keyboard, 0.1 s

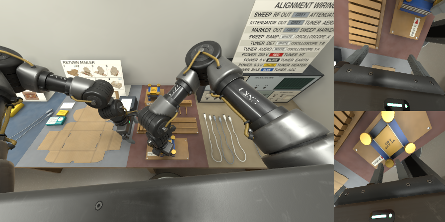R -29 586 169, 0 100 0, 89 0 -46, 34. L -177 562 268, 21 98 0, 0 0 -100, 110. Base. Head -4 54. Camera 685, 0 81 59, 100 0 0

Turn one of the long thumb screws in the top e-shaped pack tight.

R> f2 q13
